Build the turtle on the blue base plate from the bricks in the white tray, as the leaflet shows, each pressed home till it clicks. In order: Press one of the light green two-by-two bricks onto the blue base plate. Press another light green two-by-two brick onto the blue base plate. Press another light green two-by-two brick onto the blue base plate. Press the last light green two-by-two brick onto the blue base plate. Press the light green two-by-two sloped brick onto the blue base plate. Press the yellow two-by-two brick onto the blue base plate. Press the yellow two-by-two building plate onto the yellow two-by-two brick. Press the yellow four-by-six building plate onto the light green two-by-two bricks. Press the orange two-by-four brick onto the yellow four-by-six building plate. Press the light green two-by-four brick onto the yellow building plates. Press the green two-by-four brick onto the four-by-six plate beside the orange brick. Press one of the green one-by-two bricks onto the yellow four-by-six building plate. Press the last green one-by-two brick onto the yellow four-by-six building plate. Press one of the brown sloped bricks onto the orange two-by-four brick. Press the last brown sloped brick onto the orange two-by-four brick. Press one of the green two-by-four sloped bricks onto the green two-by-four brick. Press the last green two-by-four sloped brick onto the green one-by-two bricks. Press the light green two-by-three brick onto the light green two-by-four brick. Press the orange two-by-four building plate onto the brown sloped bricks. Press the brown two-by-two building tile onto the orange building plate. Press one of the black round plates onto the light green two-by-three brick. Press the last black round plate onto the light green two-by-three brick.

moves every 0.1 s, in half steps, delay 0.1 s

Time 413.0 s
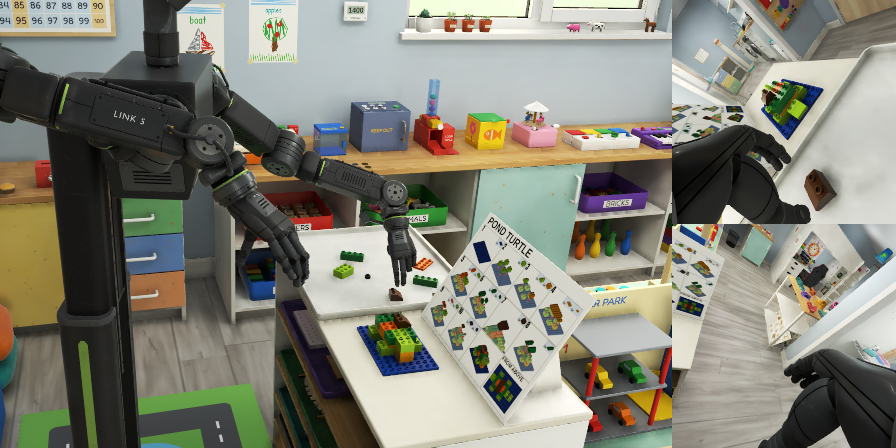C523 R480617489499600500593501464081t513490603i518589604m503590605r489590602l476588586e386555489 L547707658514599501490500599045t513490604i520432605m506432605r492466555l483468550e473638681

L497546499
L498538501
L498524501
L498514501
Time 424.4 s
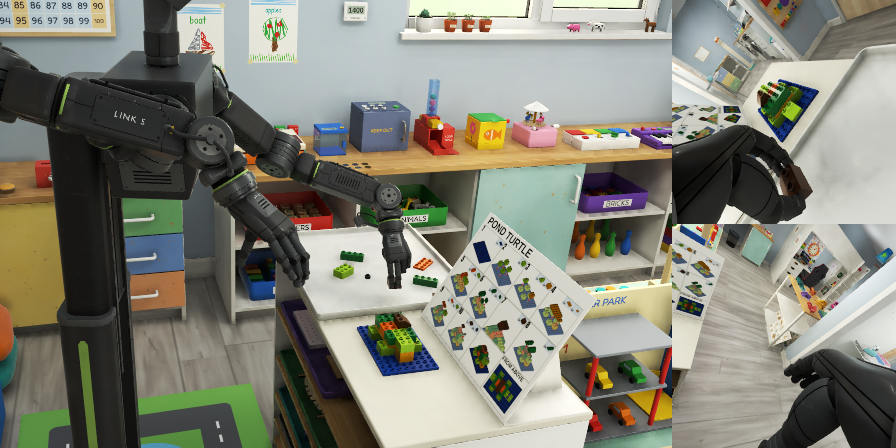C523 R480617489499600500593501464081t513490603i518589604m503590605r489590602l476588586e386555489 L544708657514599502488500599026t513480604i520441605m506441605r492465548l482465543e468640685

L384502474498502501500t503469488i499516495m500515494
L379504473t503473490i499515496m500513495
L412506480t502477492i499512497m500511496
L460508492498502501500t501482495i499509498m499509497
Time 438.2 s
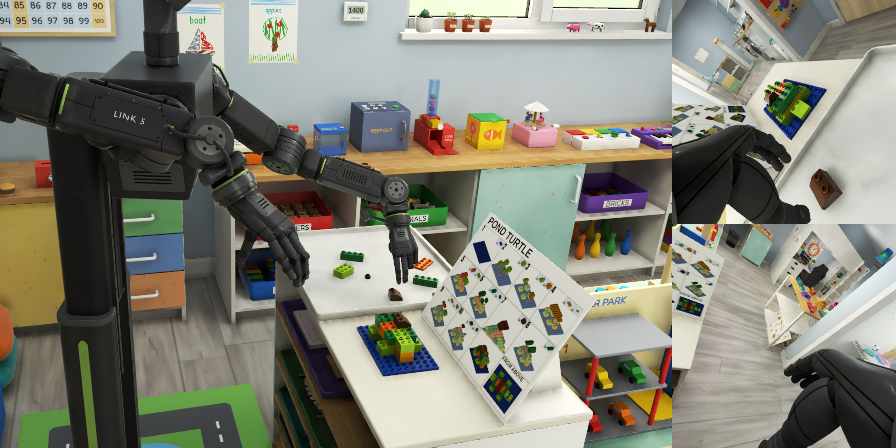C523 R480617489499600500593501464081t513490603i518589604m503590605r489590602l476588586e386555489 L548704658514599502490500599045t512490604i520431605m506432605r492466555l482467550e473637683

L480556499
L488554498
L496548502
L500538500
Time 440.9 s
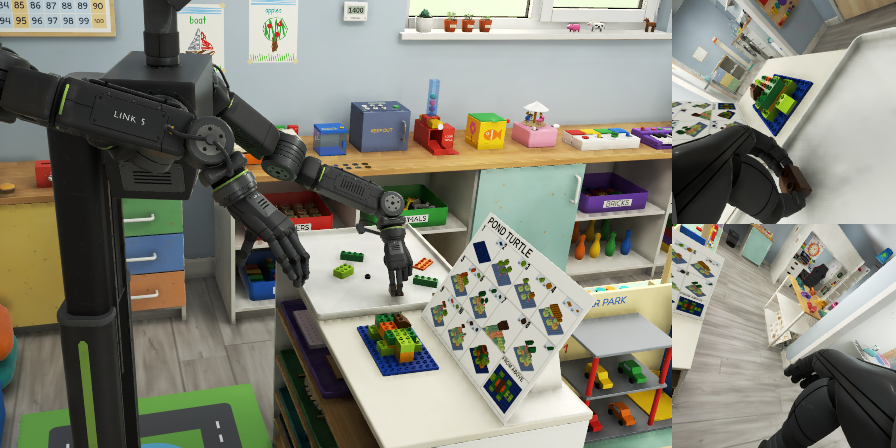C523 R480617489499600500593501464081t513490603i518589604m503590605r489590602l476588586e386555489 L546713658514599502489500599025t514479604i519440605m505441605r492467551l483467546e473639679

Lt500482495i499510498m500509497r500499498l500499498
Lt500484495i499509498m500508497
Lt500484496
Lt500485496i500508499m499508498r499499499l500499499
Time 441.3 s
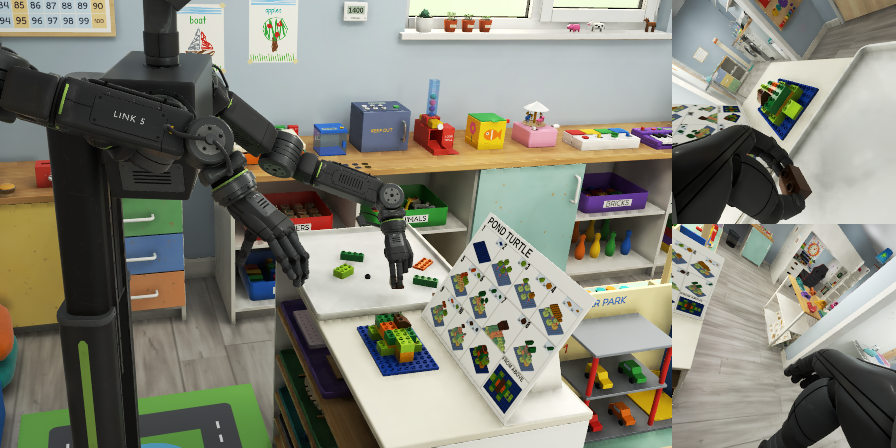C523 R480617489499600500593501464081t513490603i518589604m503590605r489590602l476588586e386555489 L546708658514599502490500599026t513480604i520440605m506441605r492466548l482466543e471639683

Lt501479494i499510498m499510497
L488502496t503473491i499513497m499513496
L468502489t503473490m500513495r500499499
L442502480i499514496m500514495e446514548
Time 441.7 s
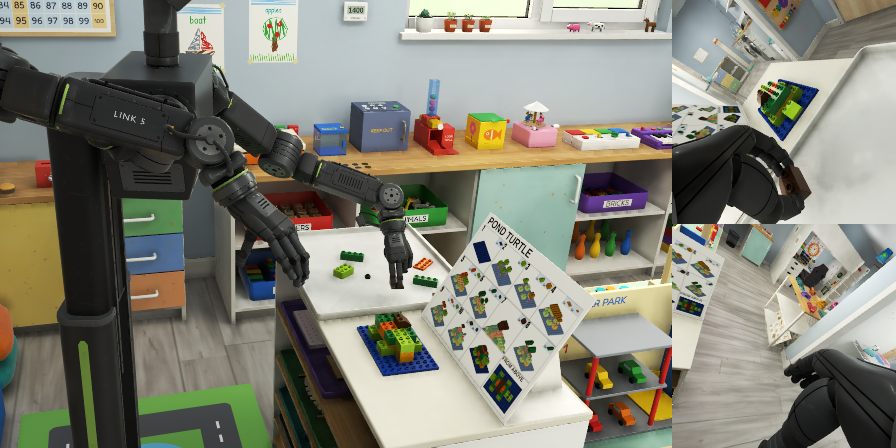C523 R480617489499600500593501464081t513490603i518589604m503590605r489590602l476588586e386555489 L545708657514599502490500599026t512479604i520441605m505441605r491465547l482465543e471639683

L419502470t503475491i498513496
L398502461t503476492i498513497m499513496
L381504456t503478493i498511497m499512496
L396504462496502502500t503480494i499510498m499511497
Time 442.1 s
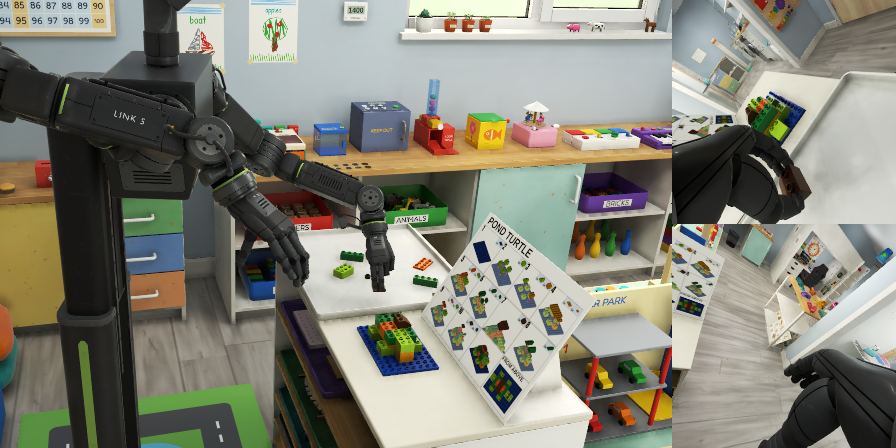C523 R480617489499600500593501464081t513490603i518589604m503590605r489590602l476588586e386555489 L531708652514599502489499599026t512479604i520441605m505441605r492464547l482465543e460642691

L435506477t502482495i499509498m500510497
L498506501t501484496m500509497
L559508524t501485496i499508498m500508497
L599506537501502502500t501486497m500507498
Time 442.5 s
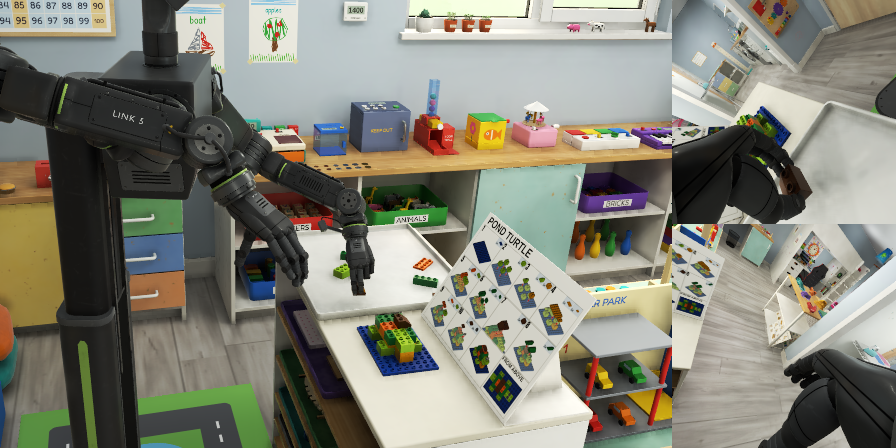C523 R480617489500600500593500464081t513490603i518589604m503590605r489590602l476588586e386555489 L523708649514599501490500600027t513480604i520441606m506441605r492464547l482465543e451643697

L610506542t501485496
L597504538500502500500t501481495i499509498m499509497
L579504530t502478494i499510498m499510497
L557512522t502476492i499511497m499511496
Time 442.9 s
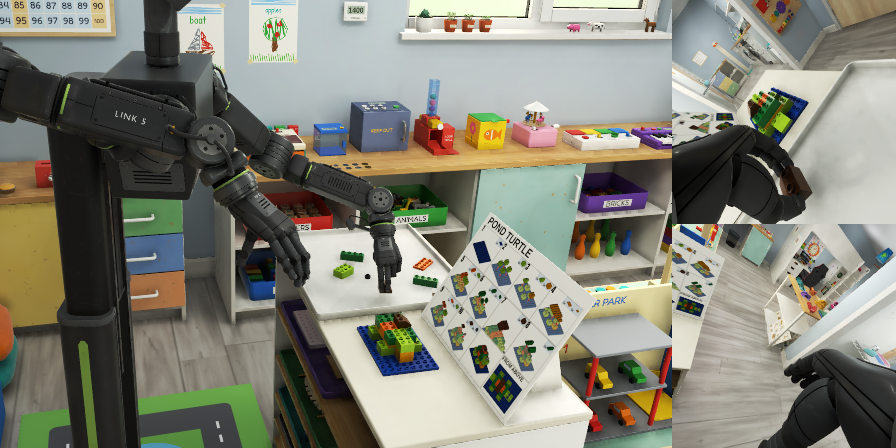C523 R481617489499600500593501464081t513490603i518589604m503590605r489590602l476588586e386555489 L540709655513599500491501600027t513480605i520441605m505441605r492464547l482465543e465641687

L531524513m500512496
L513530506t502478493m500511496
L503532503t502479493
L500528500
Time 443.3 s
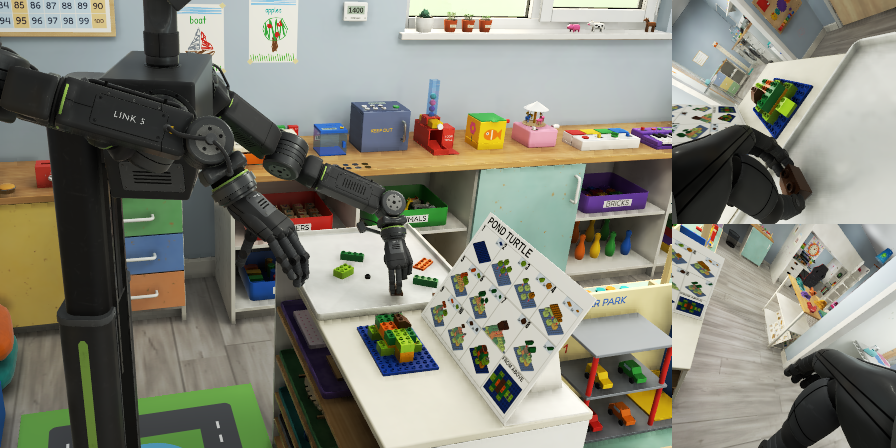C523 R480617489499600500593501464081t513490603i518589604m503590605r489590602l476588586e386555489 L546713657513599500491501600026t513480604i520441605m506441605r492464547l482465543e474638678

L499522503t502481495i499509498m499510497
L498516501
hold
Lt502482495m500509497
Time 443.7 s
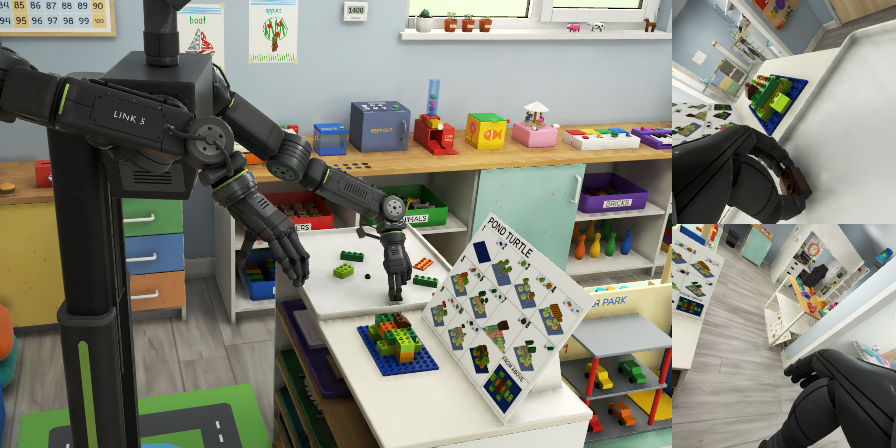C523 R480617489499600500593501464081t513490603i518589604m503590605r489590602l476588586e386555489 L545716657513599500491501600026t513480605i520441605m505441605r492464547l482465543e477638674

Lt502483495i499508498m500508497
hold
hold
L501462502t502477493i499511497m500511496
L501420502t503474491i499513497m500513495
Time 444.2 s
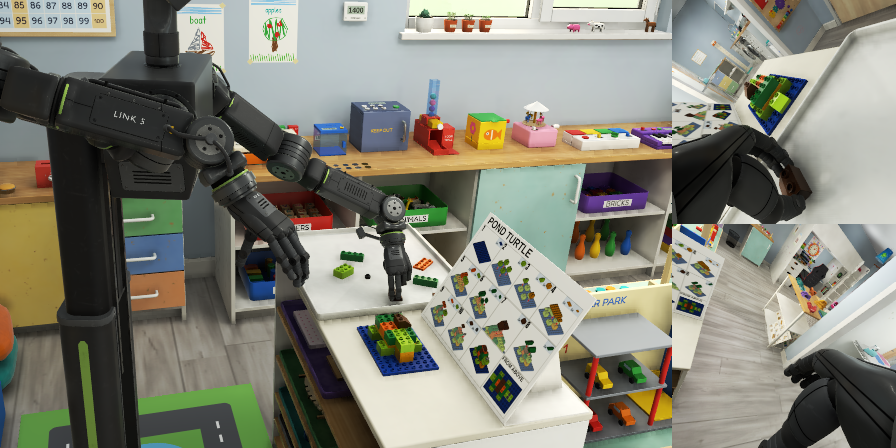C523 R480617489499600500593501464081t513490603i518589604m503590605r489590602l476588586e386555489 L545716657513599501491500600026t513480604i520441605m505441605r492464547l482465543e477638674

L499388503t503472490
L496384502t503473490e469478577
L496416502t503475491
Lt502477493i498511497m499512496
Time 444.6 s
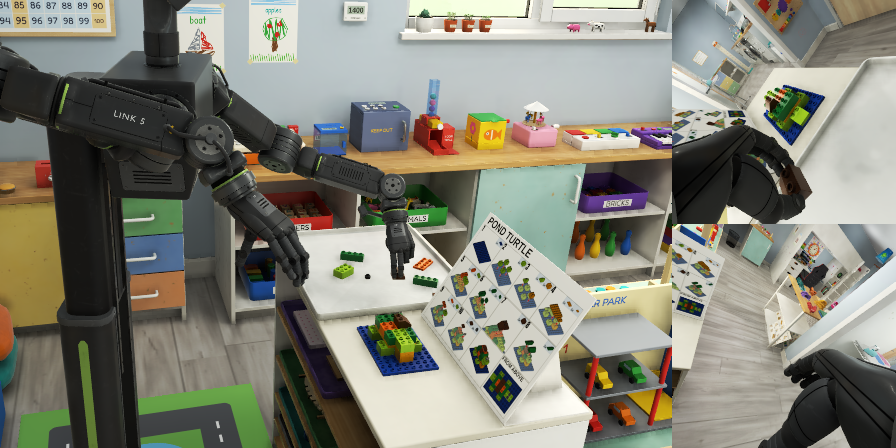C523 R480617489499600500593501464081t513490603i518589604m503590605r489590602l476588586e386555489 L546699658514599501491500600026t513480604i520441606m506441605r492464547l482465543e471637686

Lt502480494i498510497m499510496
Lt501483495i498509498m499509497
Lt501485496i499507498m499508497
L498500501t501486497m500507498
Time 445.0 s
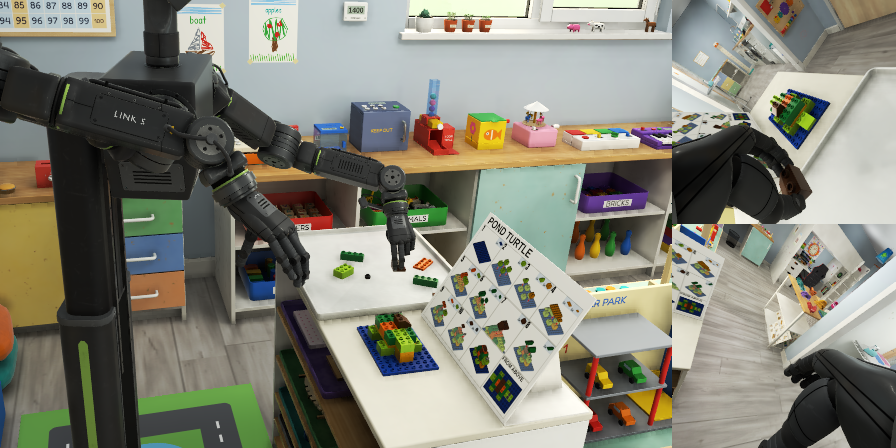C523 R480617489499600500593501464081t513490603i518589604m503590605r489590602l476588586e386555489 L546695658513599501491500600026t513480604i519441605m505441605r492464547l482465543e470635689

Lt501484496m500508497
L498500501t502478494i499510498m500510497
Lt502476492i499511497m499511496 B500503493
Lt502474491i499512497m499512495 B500509480
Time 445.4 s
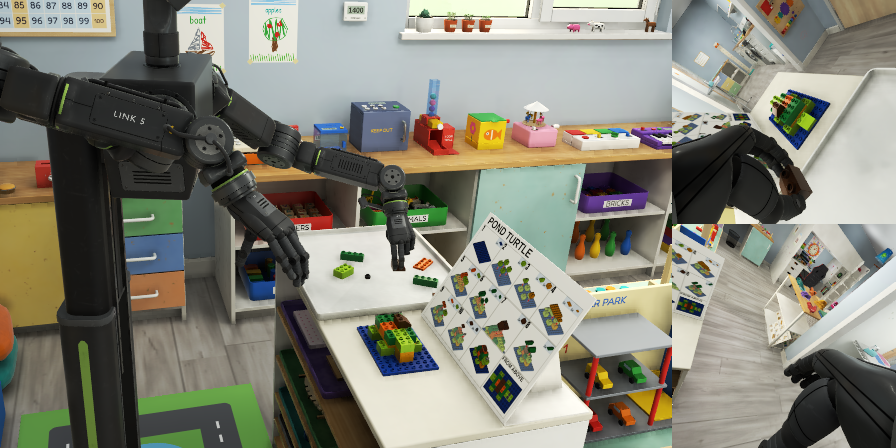C523 R480617489499600500593501464081t513490603i518589604m503590605r489590602l476588586e386555489 L546695657513599501491500600026t513480605i520441605m506441605r492464547l482465543e470635689

Lt502476492 B500516464
Lm500512496 B500521451
Lt502477492 B500526440
B501530432
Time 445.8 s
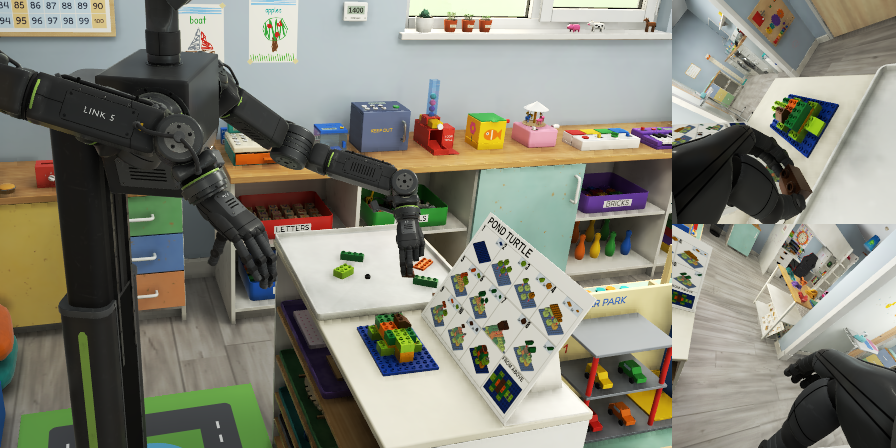C523 R467617489499600500589501454081t513490603i518589604m503590605r489590602l476588586e376555497 L552695648513599499503500600026t513480604i520441605m505441605r492464547l482465543e478635689

Lt502479493i499510497m500511496 B501532427
Lt501480494i499510498m499510496 B501532425
B501532426
B501530431
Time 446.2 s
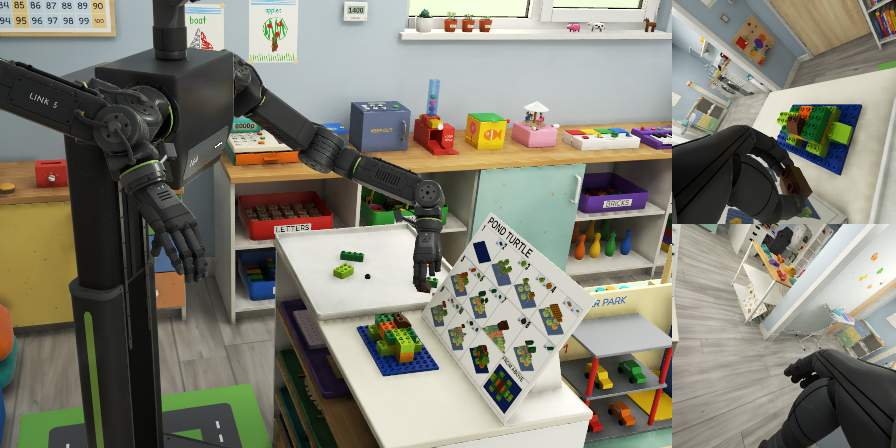C523 R443617492499600500577501436081t513490603i518589604m503590605r489590602l476588586e356555519 L560695630513599496524500597026t513480604i520441605m505441605r492464547l482465543e496635685

B501526439
Lt501481495m500510497 B500521450
B500516463
B500510478
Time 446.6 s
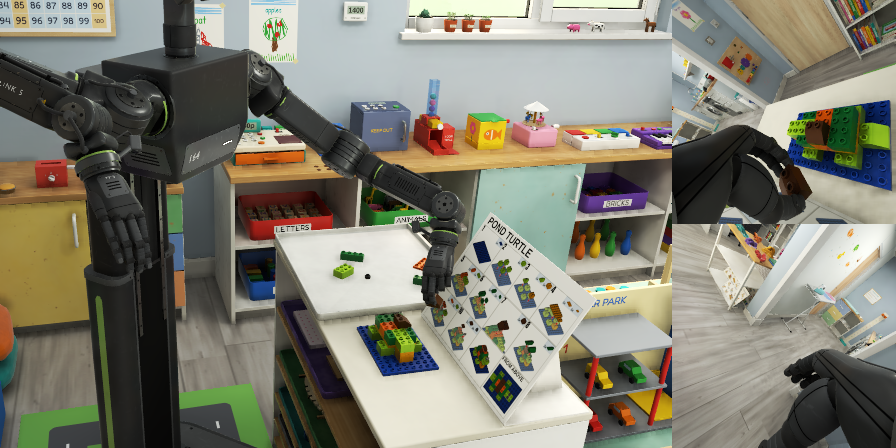C523 R427617498500600500566500425081t513490603i518589604m503590605r489590602l476588586e343555541 L563695616512599494539501592026t513480604i520441605m505441605r492464547l482465543e511635679

Lt502482495i499508498m500509497
Lt502483495m500508497
Li499507498
Lt501481495i499508498
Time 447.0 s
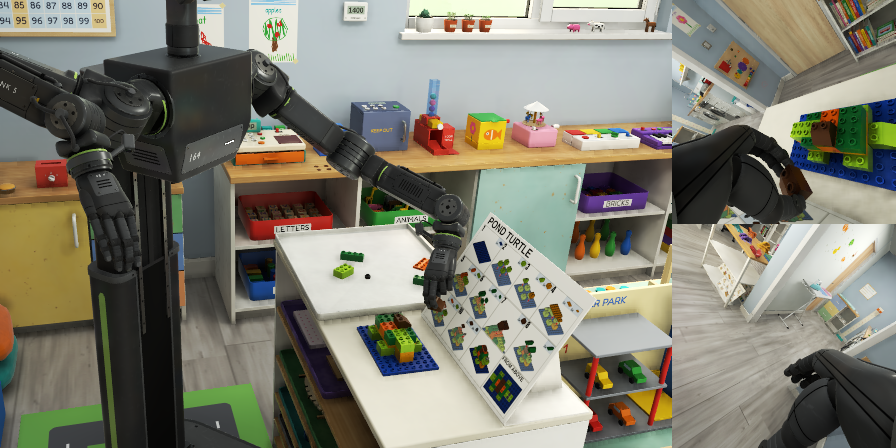C523 R423617499500600500563500422081t513490603i518589604m503590605r489590602l476588586e341555546 L564695612512599494543501590026t513480605i520441605m506441605r492464547l482465543e514635677

Lt502477492i499511497m499511496
Lt502473490i498513497m499513495
hold
hold
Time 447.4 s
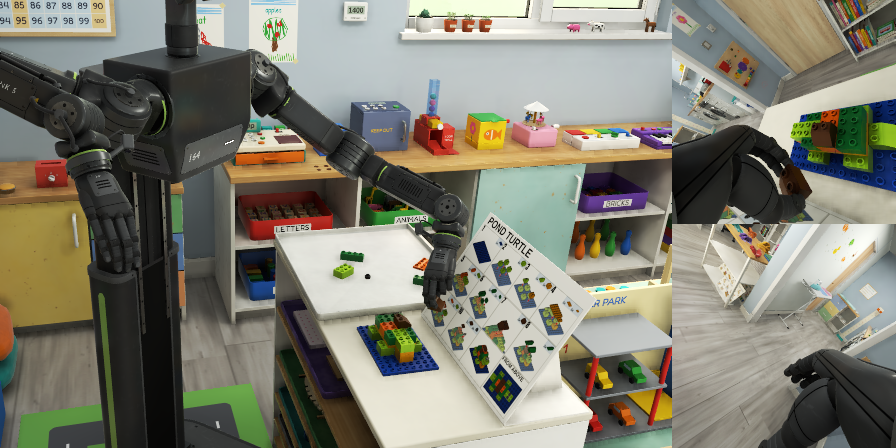C523 R422617499500600500563501422081t513490603i518589604m503590605r489590602l476588586e341555546 L563695612512599494543500590026t513480604i520441605m505441605r492464547l482465543e514635677

Lt502475491
Lt502477493i499512497m500512496
Lt501480494i500511497m500511496
Lt501482495i500509498m500509497
Lt500485496i500508498m500508497
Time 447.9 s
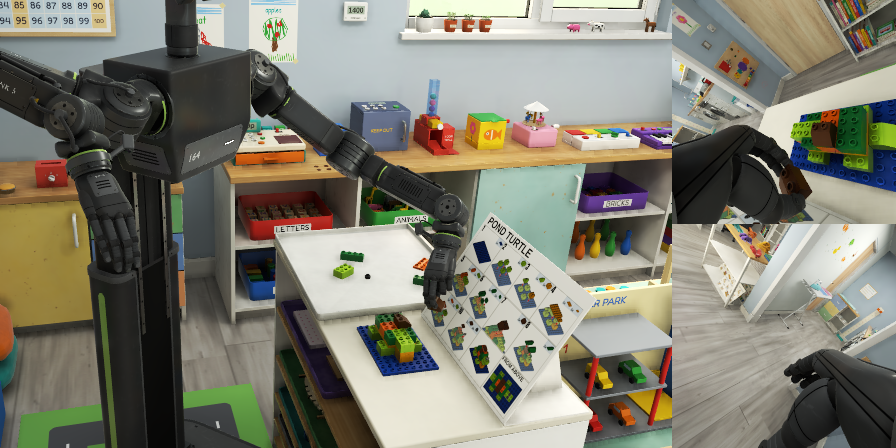C523 R422617499500600500563501422081t513490603i518589604m503590605r489590602l476588586e341555546 L563695612512599494543500590026t513480604i519441606m506441605r492464547l482465543e514635677

L486502502500504500500t500486497i499506499m500507498
L466500501500510500500
L439500503500518500500t501482495i499507498m499508497
L419502507500524500500t502482495i499508498m499509497
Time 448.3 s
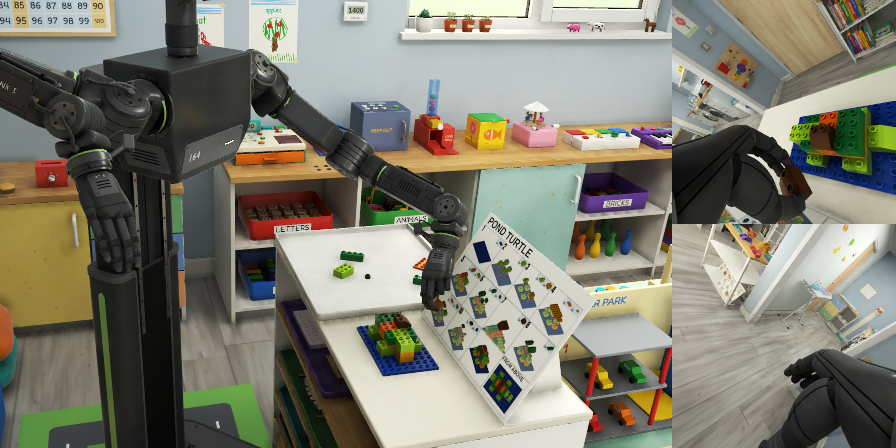C523 R423617499499600500563501422081t513490603i518589604m503590605r489590602l476588586e341555546 L562695611512599494544500590027t512480605i520441606m506441605r492464547l482465543e513636678

L400502515500528500500
L387502524500532500500t502479494i499509498m500510497
L379502538501536502500t502476492i499511497m499512496
L381502553499538503500
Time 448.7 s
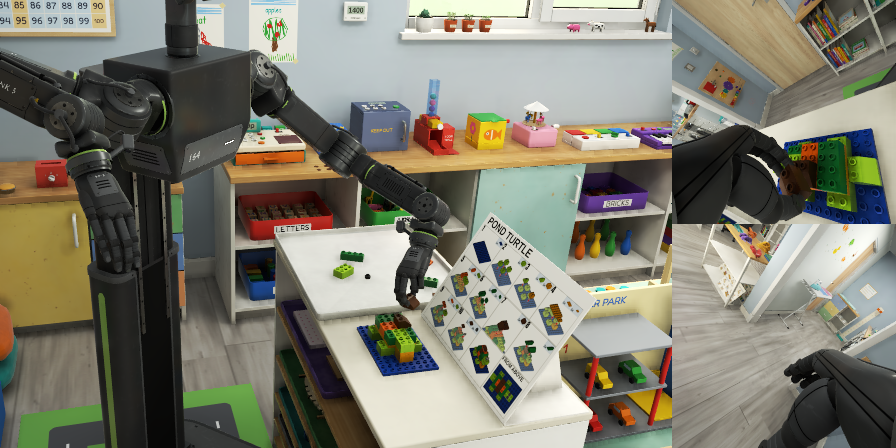C523 R422617499500600500563501422081t513490603i518589604m503590605r489590602l476588586e341555546 L546695613512599492557500582026t513480605i520441605m506441605r492464547l482465543e509638688

L390502568499540503500t502477493
L400502584499540503500t502478493
L412504598501538502500i499510498m500511496
L428508609501538502500t502479494m500510496
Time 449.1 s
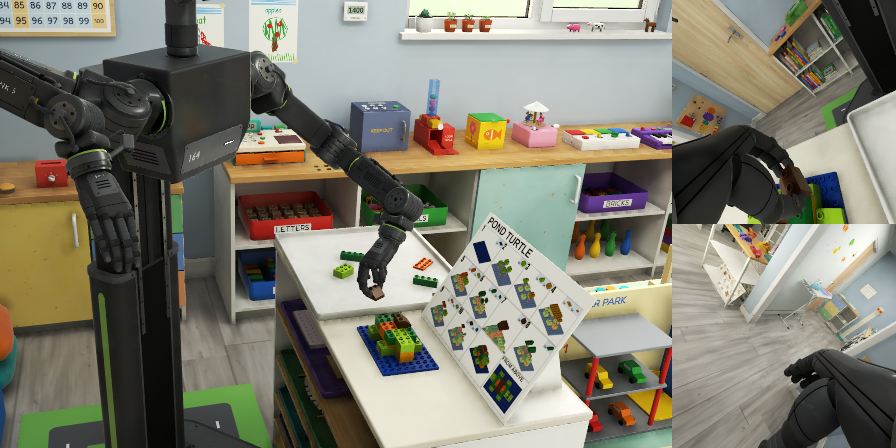C523 R422617499500600500563501422081t513490603i518589604m503590605r489590602l476588586e341555546 L530695621510599490572500569026t513480605i520441605m505441605r492464547l482465543e503637701

L443520616501538502500t502480494i499509498
L457532617501538502500t502482495m500509497
L470548603501536502500i499508498
L481558581501532502500t501483495e495482519
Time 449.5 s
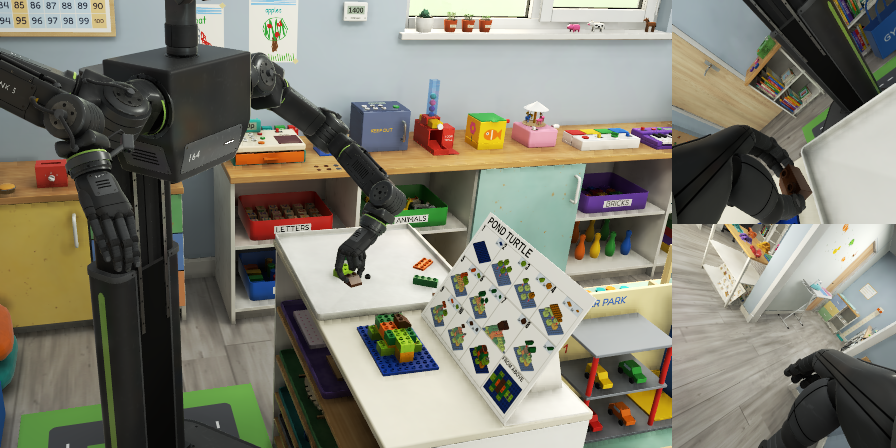C523 R422617499500600500563501422081t513490603i518589604m503590605r489590602l476588586e341555546 L517697642507599488587500550026t513480605i520441605m505441605r492464547l482465543e498630714

L489564554501526502500e506494500
L493562531502518499500t501482495e510504487
L497554514502512499500t501480494i499509498m500510497
L498546505t502476492i499511497m499512496
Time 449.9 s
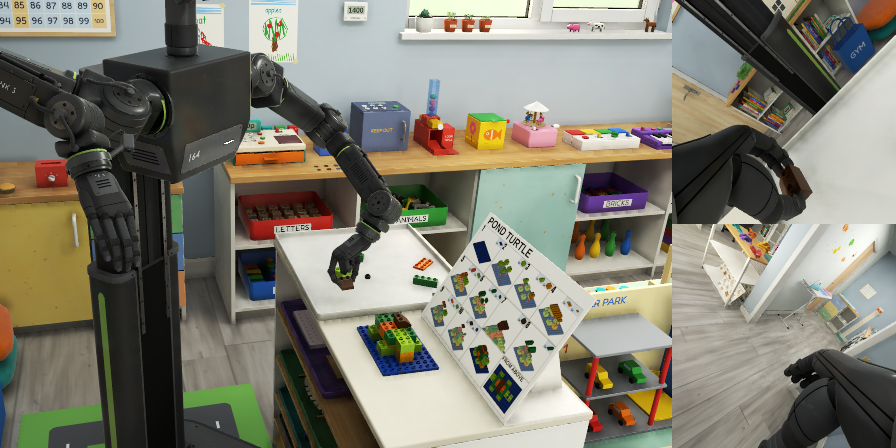C523 R422617499500600500563500422081t513490603i518589604m503590605r489590602l476588586e341555546 L514707653504599487594501535026t513480605i520441605m505441605r492464547l482465543e498629715

L501536502
L500530500
L501524502t502477493
L498520501
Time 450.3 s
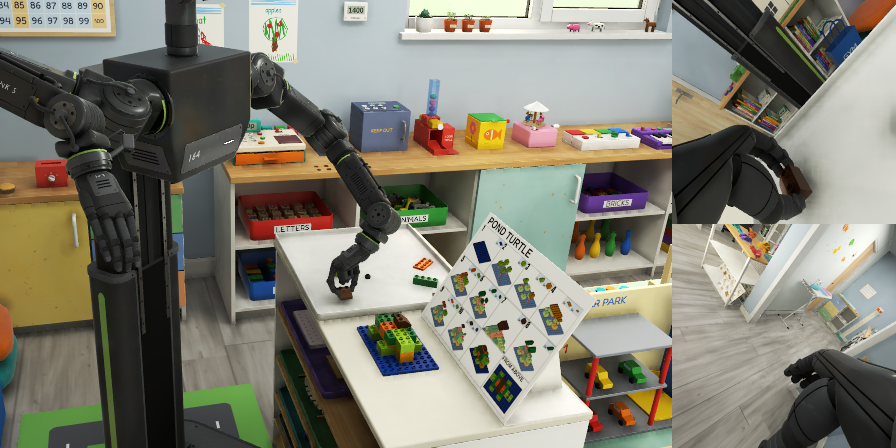C523 R422617499500600500563501422081t513490603i518589604m503590605r489590602l476588586e341555546 L514714653504599488595500532026t513480604i520441605m505441605r492464547l482465543e498632712

L498514501t501479494i499510498m500511496
Lt501480494i499509498m500510496
Lt501482495m500509497
Li499508498
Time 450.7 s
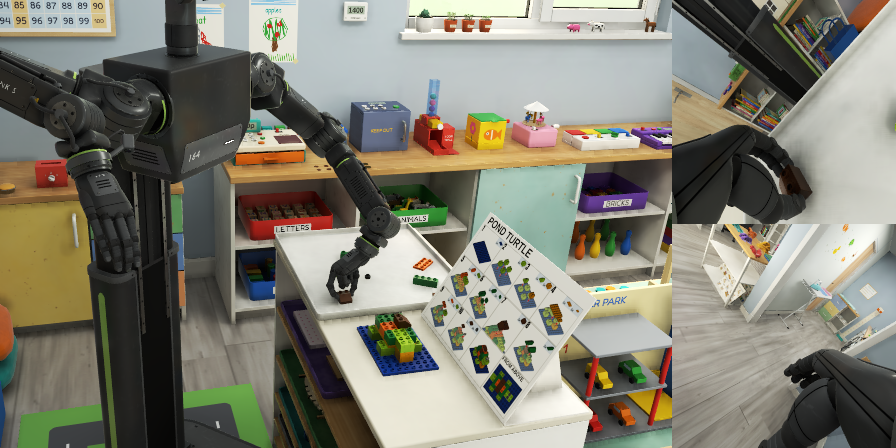C523 R422617499500600500563501422081t513490603i518589604m503590605r489590602l476588586e341555546 L514716653504599488595500532026t513480605i520441605m505441605r492464547l482465543e497634711

Lt501483495
Lt501482495
Lt500488497i500505499m500506498
Lt500497500i500501500m500501500
Lt500501500i500499500m500499500
Lt500501500i500499500m500499500
Lt500502500i500498500m500498500
Lt500502500i500497500m500498500
Lt500507500i500494500m500494500r500500501l500500501
Lt500507500i500494500m500493500r500502505l500501504
Lr500501504
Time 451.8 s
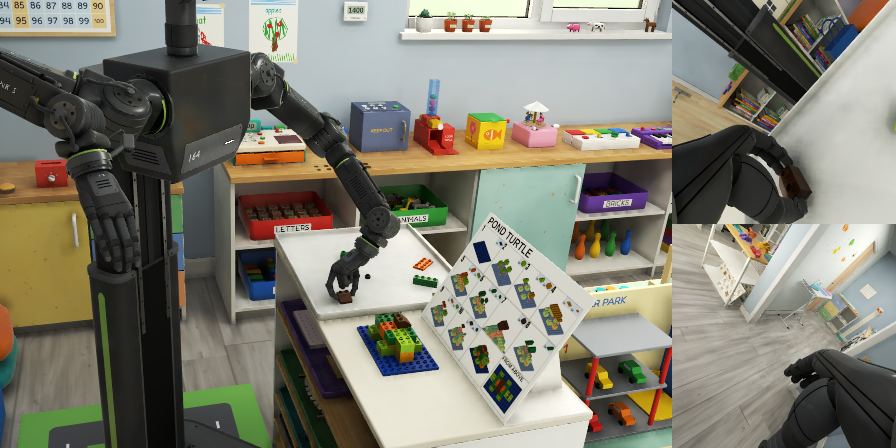C523 R422617499500600500563501422081t513490603i518589604m503590605r489590602l476588586e341555546 L514716653504599488595500532035t513485605i520436606m505437605r492464547l482465543e497634711

hold
Lr500500502l501502503
Ll501501503
Lr500500502
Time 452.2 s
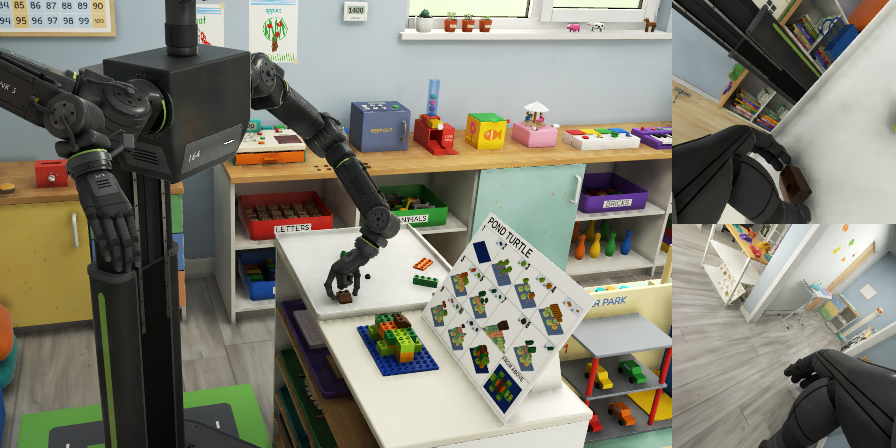C523 R422617499500600500563501422081t513490603i518589604m503590605r489590602l476588586e341555546 L514716653504599488595500532045t513490605i520432606m505432605r492466552l482468548e497634711

Lr500500502
Ll500500501
L500500500r500500502
L500494500
L501484502
L503476503500498500500
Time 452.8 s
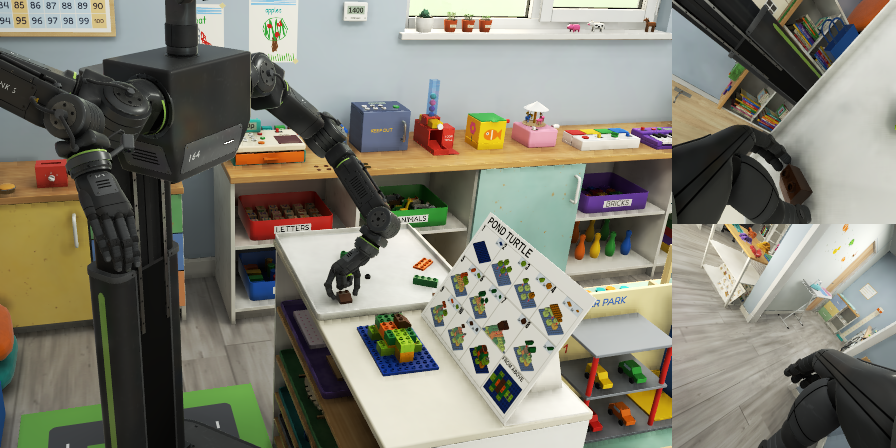C523 R422617499500600500563501422081t513490603i518589604m503590605r489590602l476588586e341555546 L514716653504599488595500532046t513490605i520432606m505432605r492466555l482468550e497633711

L516474508500488500500
L527476513501478502500
L535482516503466501500
L535490516503458501500
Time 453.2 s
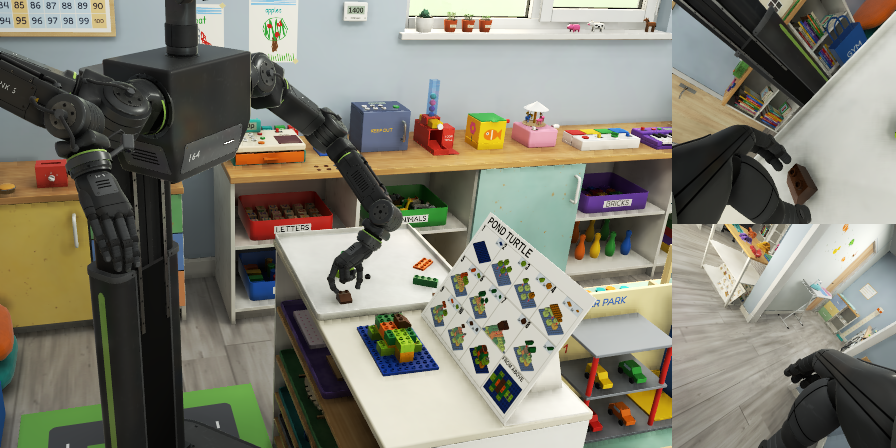C523 R422617499500600500563501422081t513490603i518589604m503590605r489590602l476588586e341555546 L516712654505599488593500538046t513490605i520432606m505432605r492466555l482468550e498631714

L529494514503454501500
L524496512503452503500
L522496511503452503500
L519496510503452503500
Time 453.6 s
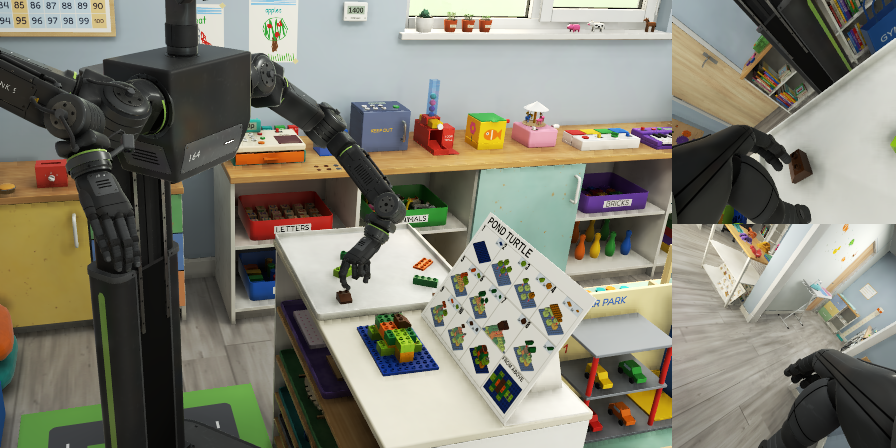C523 R422617499500600500563501422081t513490603i518589604m503590605r489590602l476588586e341555546 L522710656506599492580500560046t513490605i520432606m505432605r492466555l482468550e497628717

L519496510503452501500
L516498508501454502500
L516496508501452502500
L514496507502452504500
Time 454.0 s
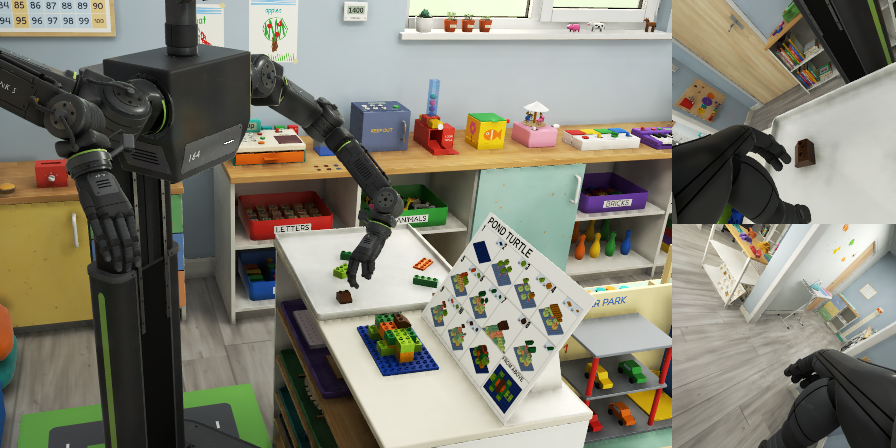C523 R422617499500600500563501422081t513490603i518589604m503590605r489590602l476588586e341555546 L525709658506600495560500580046t513490605i520432606m505432605r492466555l482468550e495626720

L511494506502452504500
L507492506502454504500e496468523
L501492502502454504500
L494492500502452504500
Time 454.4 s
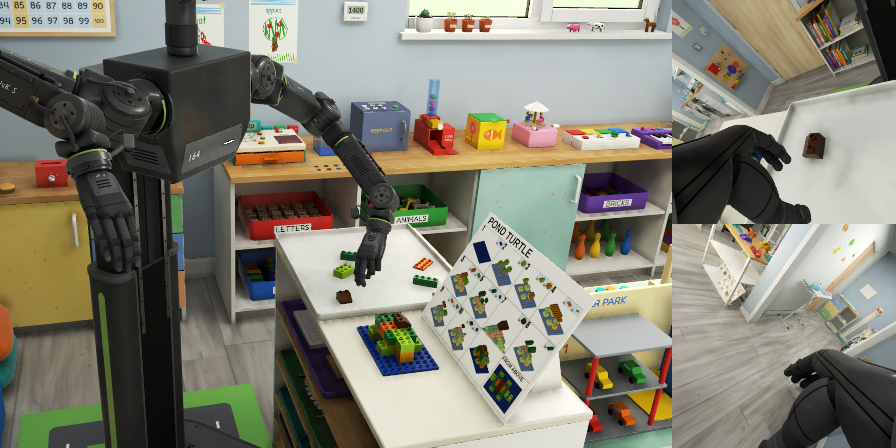C523 R422617499500600500563501422081t513490603i518589604m503590605r489590602l476588586e341555546 L527708659505600498536500593046t513490605i520432606m505432605r492466555l482468550e493623723

L488494498500452504500
L486496497499452503500
L488496496499454503500
L488498496499454503500
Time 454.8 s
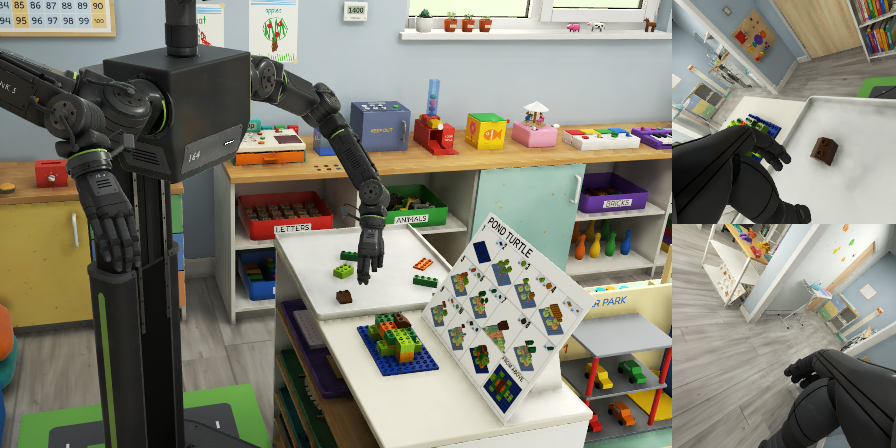C523 R422617499500600500563500422081t513490603i518589604m503590605r489590602l476588586e341555546 L526706659503600500508500600046t513490605i520432606m505432605r492466555l482468550e493618727

L488498496500452504500
L486498497500452504500
L485498495498452505500
L487498494497452503500
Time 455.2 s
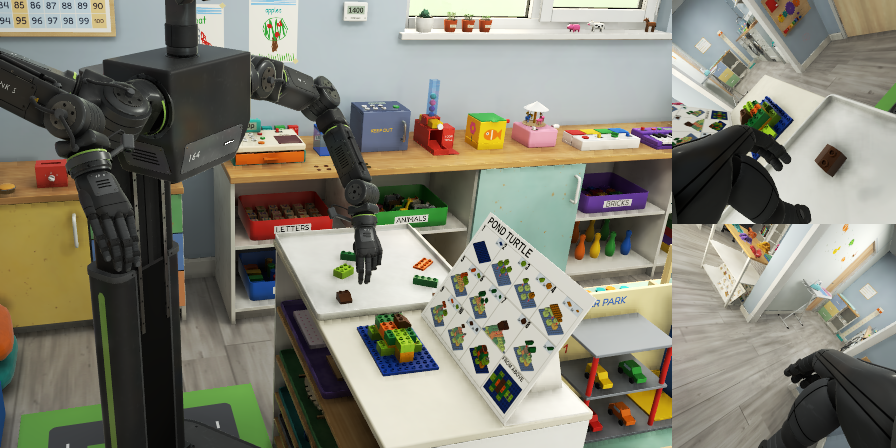C523 R422617499500600500563500422081t513490603i518589604m503590605r489590602l476588586e341555546 L524706659501600501481499598046t513490605i520432606m505432605r492466555l482468550e492614729

L487498494497452503500
L490500496497452503500
L490500497497452503500
L491500499499452503500
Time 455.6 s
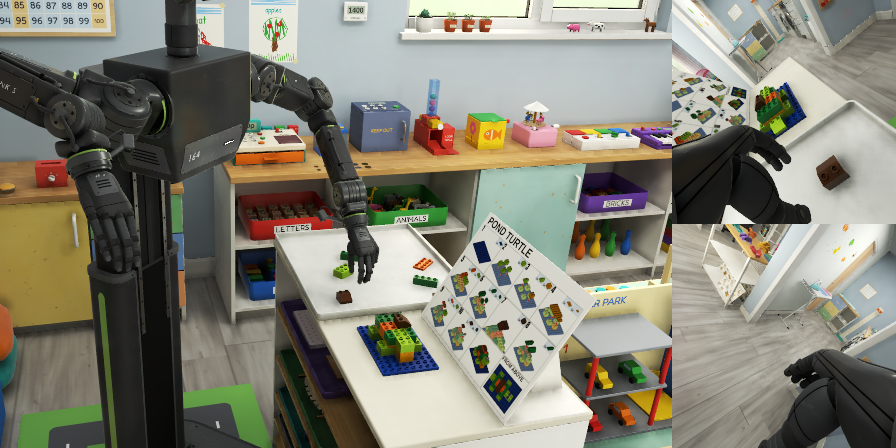C523 R422617499500600500563501422081t513490603i518589604m503590605r489590602l476588586e341555546 L522705657498600499455500589046t513490605i520432606m505432605r492466555l482468550e486616731

L491500499499452503500
L491500499498450501500
L491502499498450501500
L491502499498452501500
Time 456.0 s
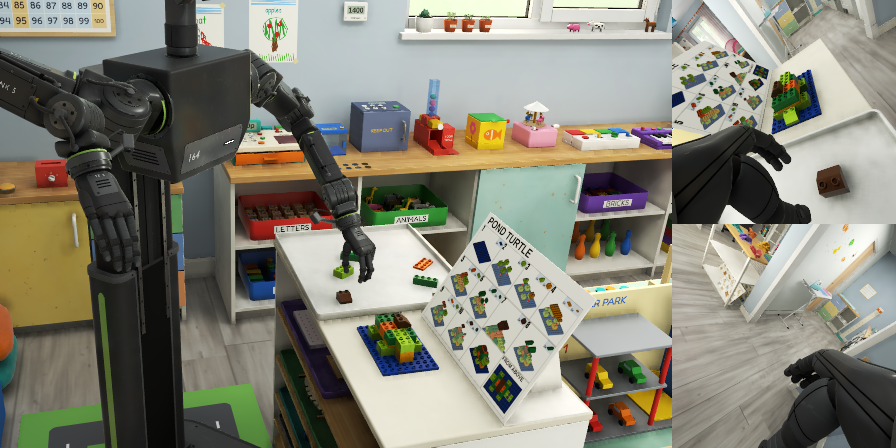C523 R422617499500600500563500422081t513490603i518589604m503590605r489590602l476588586e341555546 L520705657497600497432500573046t513490605i520432606m505432605r492466555l482468550e474625732

L490502497496452502500
L490500497496452502500
L488502498496452502500
L488502498496452502500
